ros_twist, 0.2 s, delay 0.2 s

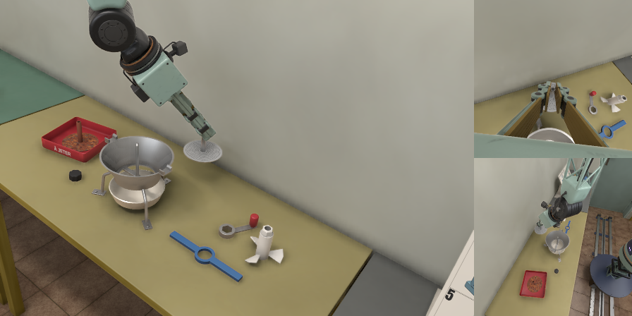R 806 92 171, 56 -28 -78, -46 -89 0, 12. Camera 71 -470 714, 71 44 -55, 59 -80 12

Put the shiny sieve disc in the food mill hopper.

twist: {linear: {x: -0.158, y: 0.065, z: 0.132}, angular: {x: 0.04, y: 0.03, z: -0.05}}
gripper: {position: 0.000}
